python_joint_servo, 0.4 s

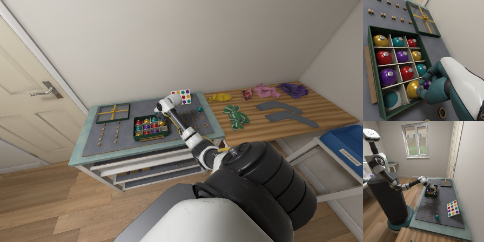R joints 23 19 86 29 -74 -16, 552 -326 96, -1 0 -100, 96 26 -1, 0, tips 16 35 124, 17 57 125, 6 45 63, -10 43 55, -22 42 51. Torso joints 447. Base. Head -42 49. Camera 50 -57 717, 49 -44 -75, -67 -74 0
arm.servo_j([0.395, 0.328, 1.504, 0.501, -1.287, -0.285])
arm.gripper.move(0.000)
arm.move_thumb(0.016, 0.035, 0.124)
arm.move_index(0.017, 0.057, 0.125)
arm.move_middle(0.006, 0.045, 0.063)
arm.move_ring(-0.010, 0.043, 0.055)
arm.move_little(-0.022, 0.042, 0.051)
torso.move(0.447)
base.move(0.000, 0.000, 0.000)
head.move(-0.732, 0.851)

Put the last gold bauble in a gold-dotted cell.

arm.servo_j([0.385, 0.317, 1.450, 0.497, -1.227, -0.313])
arm.move_thumb(0.016, 0.047, 0.120)
arm.move_index(0.019, 0.044, 0.120)
